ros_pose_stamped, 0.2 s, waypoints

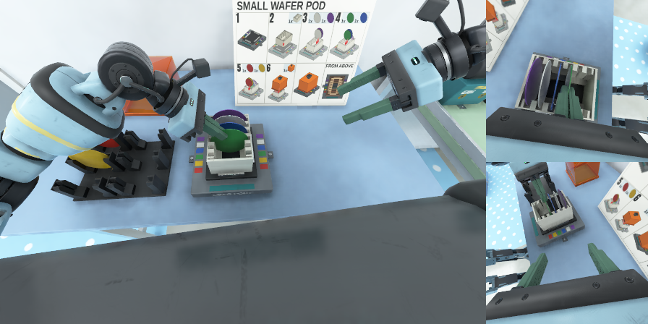R 445 -266 1008, 20 68 -70, 96 -28 0, 78. L 462 7 931, -5 -61 -79, -100 8 0, 1. Base. Head -8 60. Camera 192 -9 1257, 49 -7 -87, -14 -99 0
right_pose: {position: {x: 0.4454, y: -0.2664, z: 1.0077}, orientation: {x: -0.739, y: -0.552, z: -0.309, w: 0.230}}
right_gripper: {position: 0.0781}
left_pose: {position: {x: 0.4620, y: 0.0074, z: 0.9306}, orientation: {x: 0.641, y: -0.696, z: 0.221, w: 0.238}}
left_gripper: {position: 0.0007}
base: {forward: 0.0000, left: 0.0000, turn_left: 0.000}
head: {pan: -0.136, tilt: 1.053}

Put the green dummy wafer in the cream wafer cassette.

right_pose: {position: {x: 0.4455, y: -0.2660, z: 1.0076}, orientation: {x: -0.739, y: -0.552, z: -0.309, w: 0.230}}
left_pose: {position: {x: 0.4621, y: 0.0073, z: 0.9305}, orientation: {x: 0.645, y: -0.692, z: 0.221, w: 0.239}}
left_gripper: {position: 0.0117}
base: {forward: 0.0001, left: -0.0005, turn_left: 0.000}
